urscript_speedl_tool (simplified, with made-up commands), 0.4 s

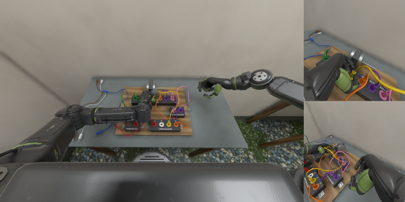R 262 436 335, -54 80 -25, -40 1 92, 12, tips 17 28 106, 17 66 108, 6 44 74, -10 41 66, -21 39 60. L 16 516 383, 60 64 49, 66 -4 -75, 9, tips 17 -30 107, 18 -64 108, 6 -43 72, -10 -40 63, -22 -40 56. Base. Head 0 56. Camera 588, 0 83 56, 100 0 0

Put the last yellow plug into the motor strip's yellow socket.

right: speedl(in_tool([0.000, 0.000, 0.000, 0.00, 0.00, 0.00]), a=5)
right: rq_move(224)
right: set_thumb([0.000, 0.000, 0.000])
right: set_index([0.000, 0.000, 0.000])
right: set_middle([0.000, 0.000, 0.000])
right: set_ring([0.000, 0.000, 0.000])
right: set_little([0.000, 0.000, 0.000])
left: speedl(in_tool([0.012, -0.006, -0.009, 0.05, -0.07, 0.09]), a=5)
left: rq_move(232)
left: set_thumb([0.000, 0.000, 0.000])
left: set_index([0.000, 0.000, 0.000])
left: set_middle([0.000, 0.001, 0.004])
left: set_ring([0.000, -0.001, 0.006])
left: set_little([0.000, 0.001, 0.005])
set_base([0.000, 0.000, 0.000])
set_head([0.00, 0.00])
